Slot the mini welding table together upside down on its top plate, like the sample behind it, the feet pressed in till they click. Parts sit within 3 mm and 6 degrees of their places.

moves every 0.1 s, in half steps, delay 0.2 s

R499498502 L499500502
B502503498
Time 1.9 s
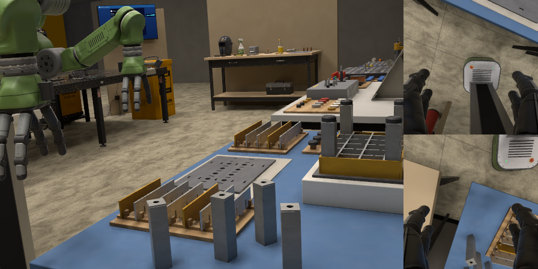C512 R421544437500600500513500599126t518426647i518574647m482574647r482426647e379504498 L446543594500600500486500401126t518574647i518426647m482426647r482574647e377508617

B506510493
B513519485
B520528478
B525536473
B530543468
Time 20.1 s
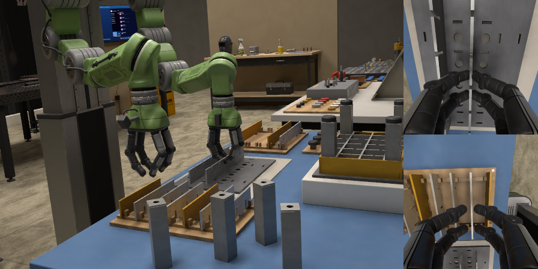C512 R466566488500600500411500546010t518487646i518513647m482513646r482487646e420509550 L511582555499600501589502454000t518506645i518493646m482493645r482506645e473525621

L498498504
L495498503
L497502502
L498506504
L498504504
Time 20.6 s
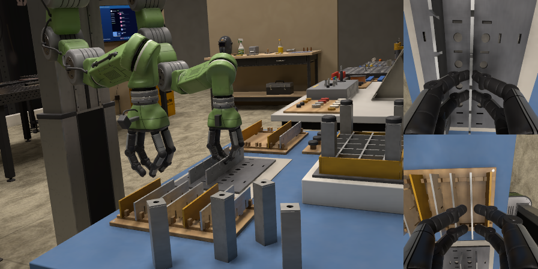C512 R466566488500600500411500546010t518487646i518513647m482513646r482487646e420509550 L511582555499600501589501454000t519506645i518493646m482494645r482507645e473526621

hold
hold
hold
L499500503t500482490i500527484m500526485r500474485
L499498503t500498499i500503499m500503499r500497499
L499496503t500501500i500499500m500499500r500501500
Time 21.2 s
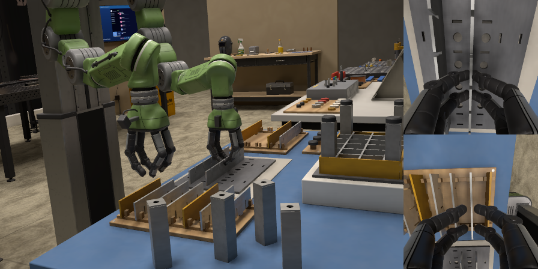C512 R466566488500600500411500546010t518487646i518513647m482513646r482487646e420509550 L511583555499600501589501454000t519506645i518493645m482494645r482507645e473526621

L498492504t500501500i500499500m500499500r500501500
L499474503t500501499i500499499m500499499r500501499
L505454508t500501499i500499499m500499499r500501499
L524450532
L544458560t500502501i500497501m500498501r500502501
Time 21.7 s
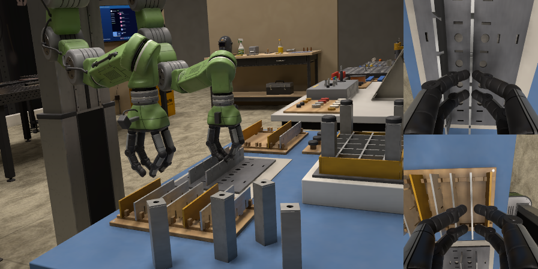C512 R466566488500600500411500546010t518487646i518513647m482513646r482487646e420509550 L511579555499600501589501454002t519509645i518491646m482491645r482509646e473525621

L563472581t500502501i500497501m500497501r500503501
L574482595t500503501
L580492600t500502501m500498501
L580496600502500499500
L578498600
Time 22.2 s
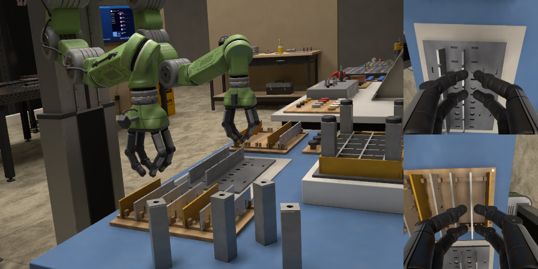C512 R466566488500600500411500546010t518487646i518513647m482513646r482487646e420509550 L526570574499600500589501454008t519512646i518488646m482488646r482512646e476524629

L579500601
L579500601
L579500601501500497500
L580500600
L579502599
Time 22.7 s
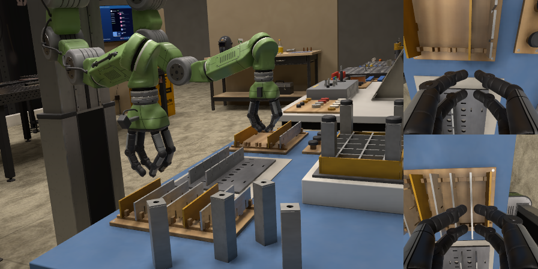C512 R466566488500600500411500546010t518487646i518513647m482513646r482487646e420509550 L548570600499600500589501454009t519513647i518488646m482487647r482512646e482523637

L575504596
L573508593
L561516577
L545522557
L523528531
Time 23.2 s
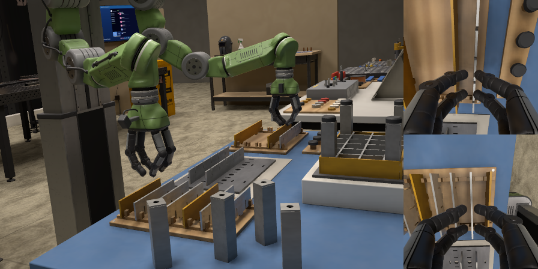C512 R466566488500600500411500546010t518487646i518513647m482513646r482487646e420509550 L569572626499600500589501454009t519513647i518488646m482487647r482512646e494520644

L505528511
L498524501
L497518499
L497508499
L497502499
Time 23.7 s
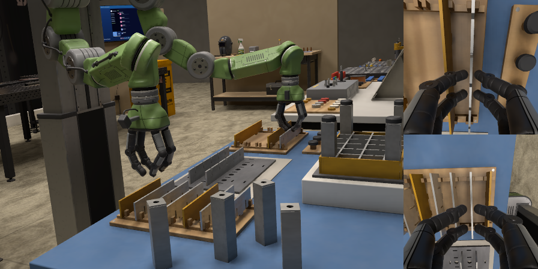C512 R466566488500600500411500546010t518487646i518513647m482513646r482487646e420509550 L574579631500600500589501454009t519513647i518488646m482487647r482512646e498520646

hold
hold
L498500501t500495500i500504500m500505500r500496500
L498502501
Lt500495500i500504500m500505500r500496500
Lt500495500i500505500m500505500r500496500
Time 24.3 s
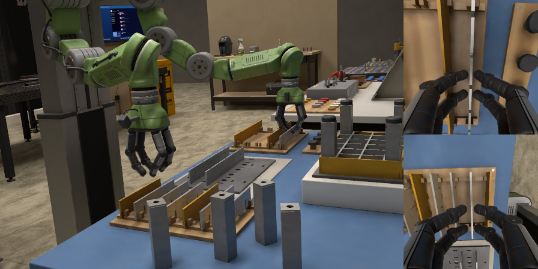C512 R466566488500600500411500546010t518487646i518513647m482513646r482487646e420509550 L574580631500600500589500454005t519510647i518489646m482489647r482511646e498521646

Lt500500499i500500501m500501500r500496500
Lt500494497i500508497m500509496r500492497
L498496501t500481489i500527484m500528483r500475485
L498486501t500470481i500541469m500541469r500461470
L499462498t500467477i500544464m500544463r500457465
L496442493i500543465m500544464r500458466
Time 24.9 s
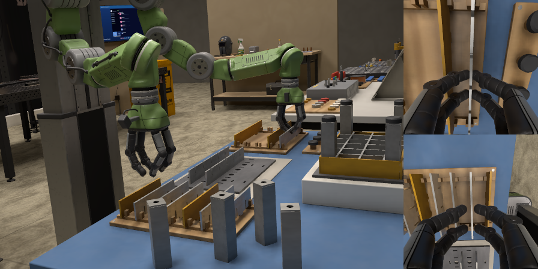C512 R466566488500600500411500546010t518487646i518513647m482513646r482487646e420509550 L574580631500600500589500454000t519507646i518493646m482493646r482507646e498521646

L480432470t500469478r500459467
L463432443m500543465
L446448418i500543465
L437468400
L431484392
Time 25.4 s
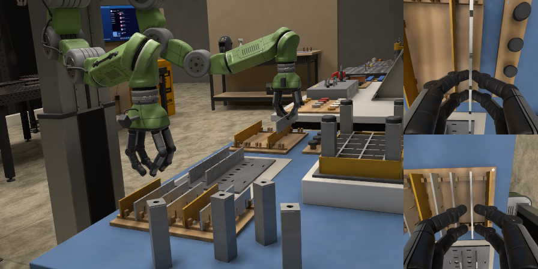C512 R466566488500600500411500546010t518487646i518513647m482513646r482487646e420509550 L568565623501600500589499454000t519506645i518493646m482493646r482506645e496518644

L431492392
L431494392
L430496393
L431496395
L432498394
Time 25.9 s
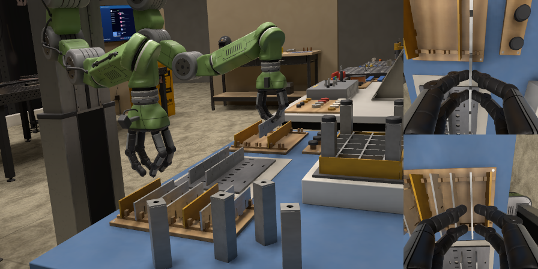C512 R466566488500600500411500546010t518487646i518513647m482513646r482487646e420509550 L550563594500600501589500454000t519506645i518493646m482493646r482506645e487519635

L432500394
R499504503 L432502394
R499536506 L432514396
R498566508499500498500 L436526403
R497558507 L449546423497498499500
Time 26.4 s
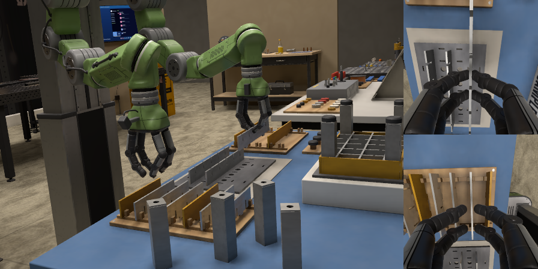C512 R466567488500600500411500546010t518487646i518513647m482513646r482487646e420510550 L532564564500600501589500454000t519506645i518493646m482493646r482506645e483519622

R498532504 L466558448
R498518504 L482558476
R499512506 L495546496
L501524504
hold
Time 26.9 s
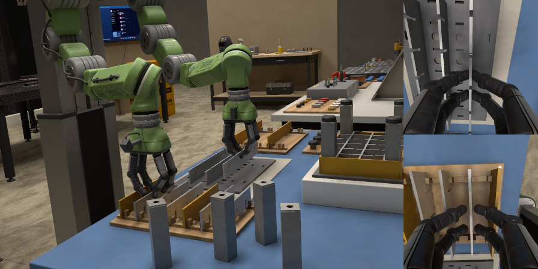C512 R466579489500600500411500546010t518487646i518513647m482513646r482487646e419515551 L522578549500600501589500455000t519506645i518493646m482493646r482506645e480520613

hold
Lt500470479i500543463
hold
hold
R498498504
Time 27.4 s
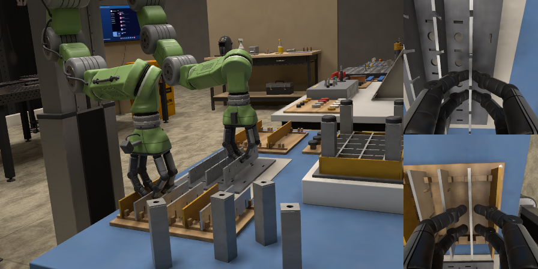C512 R466580489501600500411501546010t518487646i518513647m482513646r482487646e419515551 L522580549500600500589500455000t519506645i518493646m482493646r482506645e480521614

R499496506 L501496504
hold
R498498504
hold
hold
L499498503501502502500
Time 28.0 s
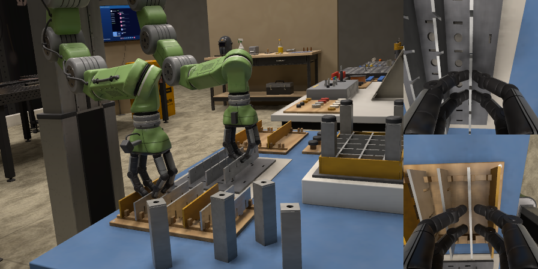C512 R466580489501600500411501546010t518487646i518513647m482513646r482487646e419515552 L522580549500600500589500455000t519506645i518493646m482493646r482506645e480521614

L498502504
L498504504501502502500
L498504504501502502500
L501500502
L506498498
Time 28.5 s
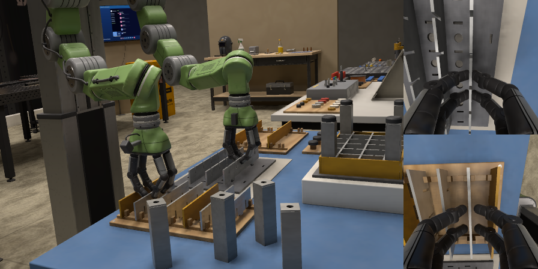C512 R466580489501600500411501546010t518487646i518513647m482513646r482487646e419515552 L522581549499600501589501454000t519506645i518493646m482493646r482506645e480521614

L506498498
hold
L498498504
L496500505
L496502505
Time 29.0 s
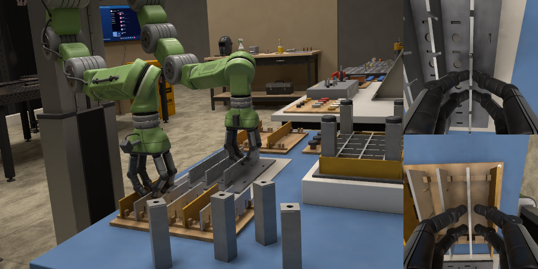C512 R466580489501600500411501546010t518487646i518513647m482513646r482487646e419515552 L523582549498600502588502453000t519506645i518493646m482493646r482506645e481520613

L498506504
L498506504
hold
hold
hold
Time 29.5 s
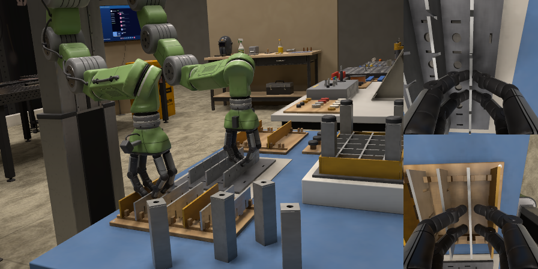C512 R466580489501600500411501546010t518487646i518513647m482513646r482487646e419515552 L522583549499600501588502453000t519506645i518493645m482494646r482506645e481521613

R501500502t500502500i500498500m500498500r500502500 L498498504t500475485i500537473m500536475r500464475
R503504501t500505500i500495500m500496500r500504500 Lt500490495i500516492m500516492r500485492
R501502502i500495500m500496500r500505500 L499496503t500501500i500500501m500500501r500500501
Rt500505500i500495500m500496500r500505500 L499490503t500501500i500499500m500499500r500501500
Rt500505500i500494500m500495500r500505500 L501464504t500501500i500499500m500499500r500501500
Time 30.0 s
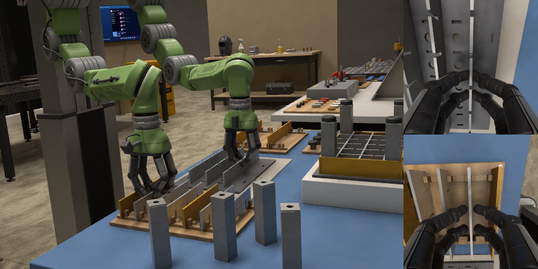C512 R466580489501600500411501547007t518489646i518512647m482512646r482488646e419515551 L522583549499600501588502453000t519506646i518493646m482493646r482507646e481521613

Rt500499500i500499499m500498500r500502500 L502432506t500501499i500499499m500499499r500501499
R499494503t500512494i500480490m500482491r500518491 L504400517t500502499i500498499m500498499r500502499
R499486503t500524485i500464475m500466477r500534477 L508384533t500503500i500497500m500496500r500503500
R499464503t500533476i500455463m500456464r500544463 L515386559t500503501r500503501
R503442508498498501500t500532477m500458466r500543464 L523402586i500498501
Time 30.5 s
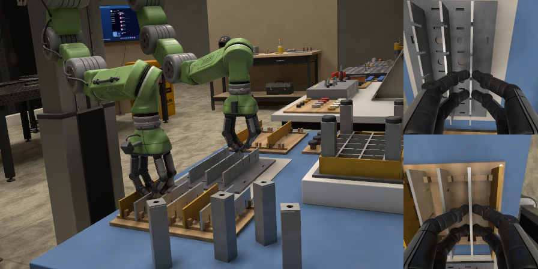C512 R466580489501600500411500546000t518492647i518508647m482508647r482492647e419515551 L523570551499600501588501453003t519509645i518491646m482491646r482509646e481519614

R519432528500488500500t500531478r500542465 L530426607501500502500t500502501r500502501
R536434548500474500500i500457465r500542466 L534450621
R545452561500454500500 L537472629i500499500
R548470566500438500500 L536486632
R548484562501432502500e509496511 L536494632502500499500
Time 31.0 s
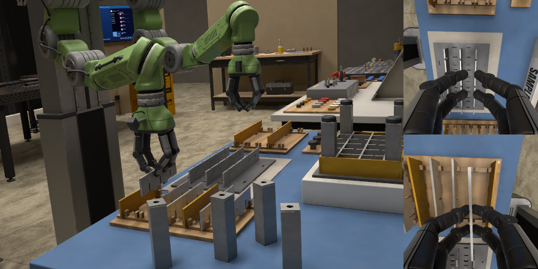C512 R470567494501600499407501538000t518494645i518507646m482507645r482494645e420510553 L530547574499600500589500454009t519513647i518488647m482488646r482512647e480511627

R546492559500432500500e512508507 L536498632
R545496557502432499500e510506508 L536500632
R541498555502432499500 L536500632
R541498555500432500500 L536498632
R541500559500432500500 L538500633
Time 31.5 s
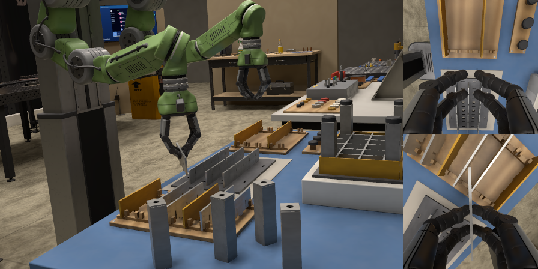C512 R483563511500600499403500477000t518494645i518507646m482507645r482494645e422510557 L540545609500600499589500454010t519513647i518487646m482488646r482513647e476509643

R544502560502432499500 L535500633502500499500
R545508561502434499500 L536498632
R541514555502446499500 L535498626
R533522543502458499500 L530498612
R519530526501476497500 L521498587
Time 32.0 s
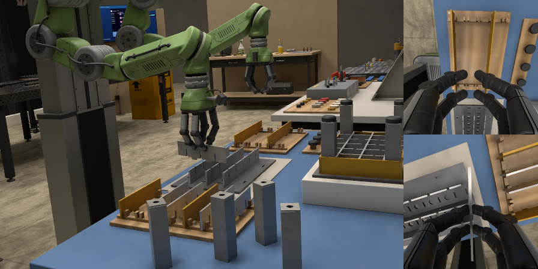C512 R496564527500600500436500423000t518494645i518507646m482507645r482494645e426508559 L550545644500600499589500454010t519513647i518487646m482488646r482513647e478507652

R504532509499490498500 L514498561
R496520501 L506498532
R496506498
hold
hold
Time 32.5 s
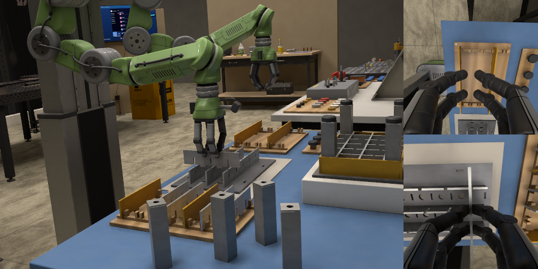C512 R501571533500600499454499411000t518494645i518507646m482507645r482494645e428510560 L557545665500600500589500454010t519513647i518487646m482488646r482513647e483505658

hold
Le494490499
hold
R496498498
hold
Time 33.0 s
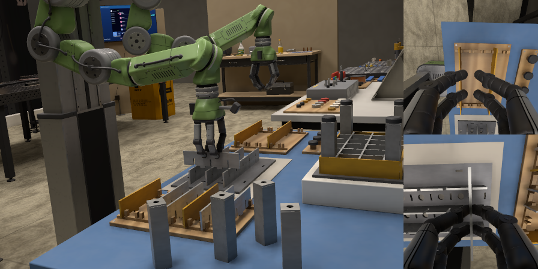C512 R501572533500600500454500411000t518494645i518507646m482507645r482494645e428511560 L557545665500600500589500454010t519513647i518487646m482488646r482513647e483505657

hold
hold
hold
R498500501498500501500
R497502502
R497506502
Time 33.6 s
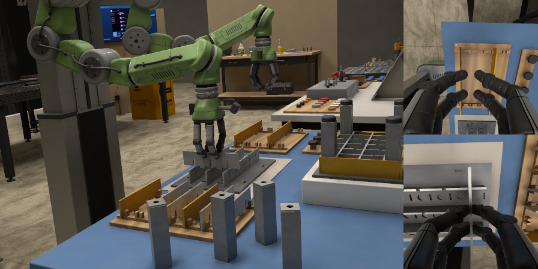C512 R500572532500600500454500411000t518494645i518507646m482507645r482494645e428511560 L557545665500600500589500454010t519513647i518487646m482488646r482513647e483504657

R497508499
R497510499
R497510499
R498508501
R498508501
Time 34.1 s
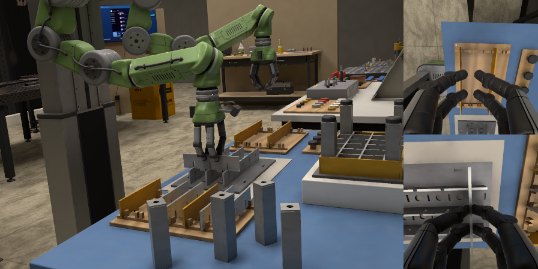C512 R500574533499600499454499411000t518494645i518507646m482507645r482494645e428511560 L557545665500600500589500454010t519513647i518487646m482488646r482513647e483504657

R497510499
R497510499
R497508499
R497508499
R497510499
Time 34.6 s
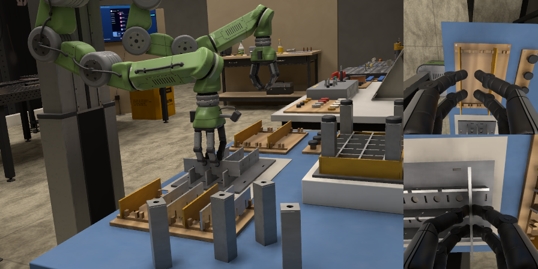C512 R500577533499600499454499411000t518494645i518507646m482507645r482494645e428513560 L557545665500600500589500454010t519513647i518487646m482488646r482513647e483504657

R497510499
R497510499
R497508499
R497508499
R497510499
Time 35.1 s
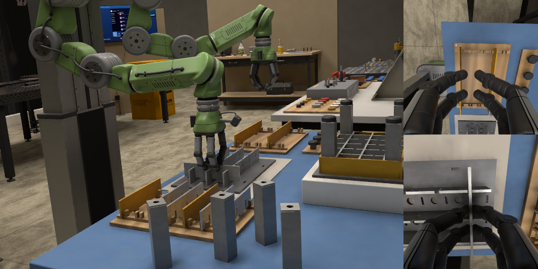C512 R500580533499600499454499411000t518494645i518507646m482507645r482494645e428514560 L557545665500600500589500454010t519513647i518487646m482488646r482513647e483504657

R497510499
R498506501
hold
R497502499
hold
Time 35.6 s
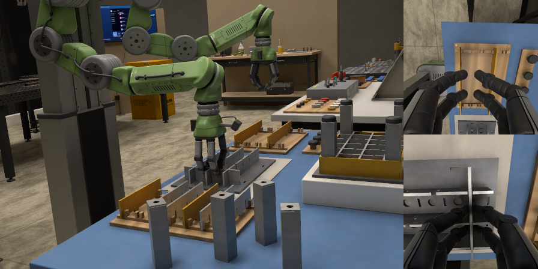C512 R500583533500600499454499411000t518494645i518507646m482507645r482494645e428515560 L556545665500600500589500454010t519513647i518487646m482488646r482513647e483504657

hold
R497500499t500516491i500475485m500476486r500524486
R497498499t500499500i500499500m500499500r500501500
R497496499i500501500m500501500r500499500
R497492499t500499500i500501500m500501500r500499500
R496472498t500499499i500501499m500501499r500499499
R493450490500504500500t500498499i500502499m500502499r500499499
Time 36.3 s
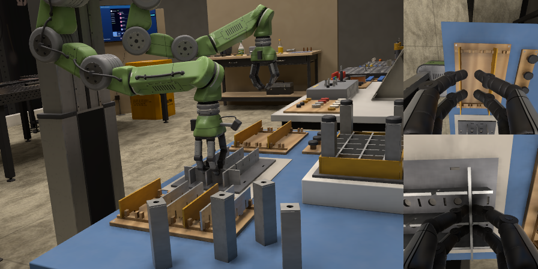C512 R500582533500600499454499411001t518492646i518508647m482509646r482492646e428515560 L557545665500600500589500454010t519513647i518487646m482488646r482513647e483504657

R477448462500528500500
R460456433500554500500t500498501i500503501m500502501r500497501
R453472414500576500500t500498501m500502501r500497501
R449486404500590500500i500502501
R449494404500596500500
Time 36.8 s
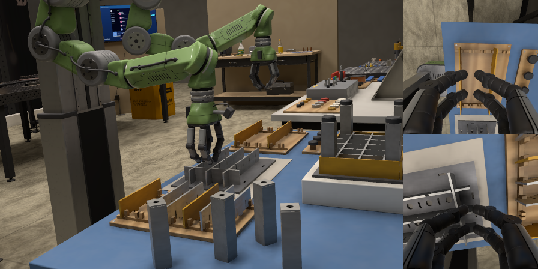C512 R496572525500600499437499422005t518489645i518511646m482511645r482490646e426512558 L557545665500600500589500454010t519513647i518487646m482488646r482513647e483504657

R450498409500598500500i500501500
R450502409500596500500t500499501
R450506409500592500500
R453514418498576501500r500499500
R462522432498558501500m500501501
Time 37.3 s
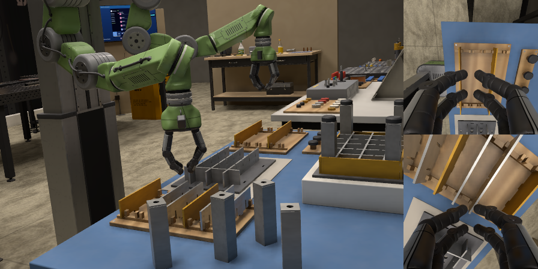C512 R483570499500600500400500500009t518488646i518513647m482512646r482488646e425513551 L557545665500600500589500454010t519513647i518487646m482488646r482513647e483504657

R476530460498536501500
R491532487497516499500
R497528499497506499500
R499518503
R499508503
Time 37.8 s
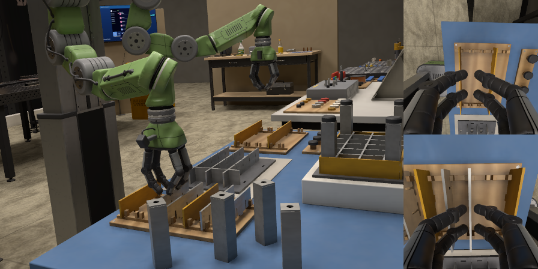C512 R475577485500600500411500546010t518487647i518513647m482513647r482487646e426516545 L556545664500600500589500454010t519513647i518487646m482488646r482513647e483504657

hold
hold
R497502499t500504500i500497500m500496500r500502500
R498504501t500506500i500495500m500494500r500505500
R498502501t500506500i500495500
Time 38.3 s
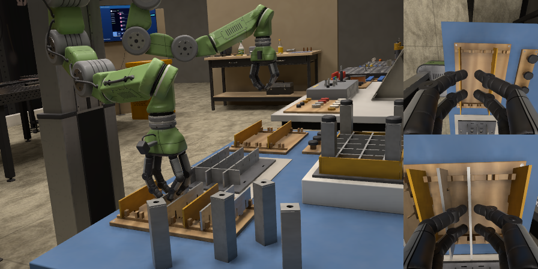C512 R475580485500600500411500546010t518487647i518513647m482513647r482487646e426517545 L556545664500600500589500454010t519513647i518487646m482488646r482513647e483504657

Rt500506499i500494499m500494499r500505500
Rt500501499i500497499m500498499r500505500
Rt500507497i500491496m500490496r500508497
R498494501t500520489i500473485m500472484r500526485
R498486501t500531480i500459470m500458469r500539470
R498464501t500534476i500456464m500455462r500543464
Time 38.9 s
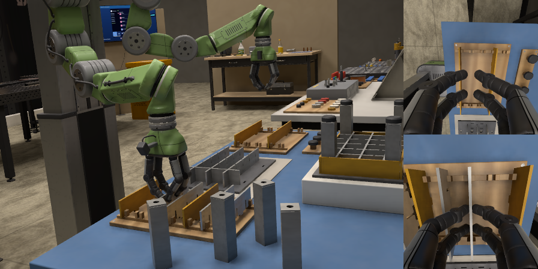C512 R475580485500600500411500546001t518492647i518509647m482509647r482492647e426518545 L556545665500600500589500454010t519513647i518487646m482488646r482513647e483504657

R502444506500498500500m500456463
R514434532500490500500r500542466
R529436558500476500500t500532477m500456464
R540452579501456502500
R545470590501440502500
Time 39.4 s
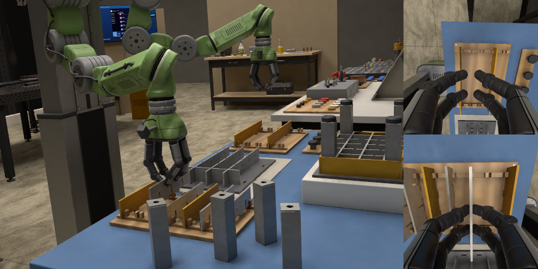C512 R476570487500600499410501543000t518494646i518507646m482507646r482494646e425514546 L556545664500600500589500454010t519513647i518487646m482488646r482513647e483504657

R544484588503430501500
R541492581502428499500
R539496577502430499500
R538498576503430501500
R538500576502430499500
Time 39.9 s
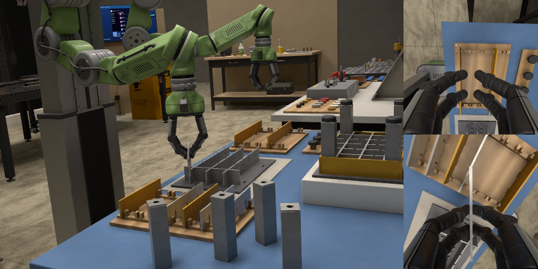C512 R488563509500600499400500490000t518494646i518507646m482507646r482494646e425511554 L557545665500600500589500454010t519513647i518487646m482488646r482513647e483504657

R537502578502430499500
R539502582502432499500
R542506582502434499500
R537514574502444499500
R528522561502458499500
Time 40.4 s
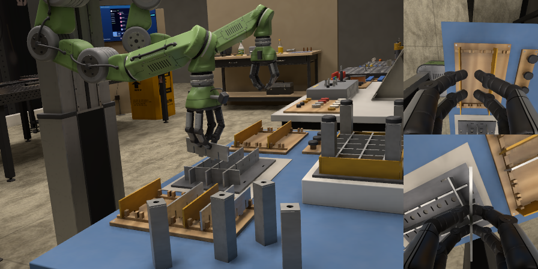C512 R499563531500600500427500431000t518494646i518507646m482507646r482494646e428510559 L557545665500600500589500454010t519513647i518487646m482488646r482513647e483504657

R516530535502476499500
R503534512502492499500
R498522501
hold
R497498499499500498500
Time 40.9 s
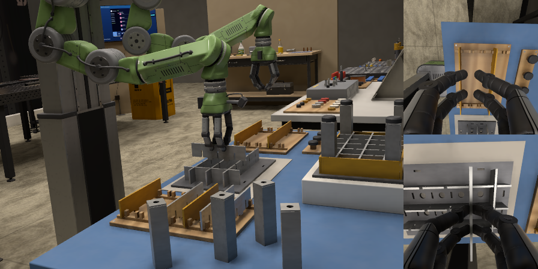C512 R506571544499600500454500411000t518494646i518507646m482507646r482494646e431511562 L557545665500600500589500454010t519513647i518487646m482488646r482513647e483504657

hold
hold
R499498498498498501500
R499502498497496502500
R497506499
